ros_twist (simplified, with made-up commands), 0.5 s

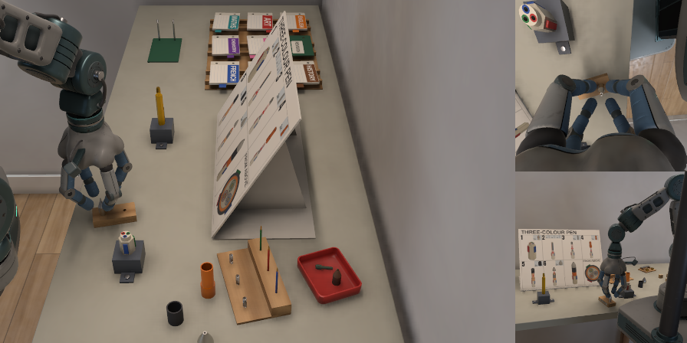R 324 106 61, -1 0 -100, -50 86 0, 30, tips 0 -24 157, 24 0 158, 0 24 158, -24 0 157. Camera 433 -806 798, 16 77 -61, 98 -20 1

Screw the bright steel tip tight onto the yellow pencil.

twist: {linear: {x: 0.000, y: 0.000, z: -0.045}, angular: {x: 0.00, y: -0.01, z: 0.00}}
gripper: {position: 0.030}
thumb: {thumb_x: 0.000, thumb_y: 0.000, thumb_z: 0.000}
index: {index_x: 0.000, index_y: 0.000, index_z: 0.000}
middle: {middle_x: 0.000, middle_y: 0.000, middle_z: 0.000}
ring: {ring_x: 0.000, ring_y: 0.000, ring_z: 0.000}
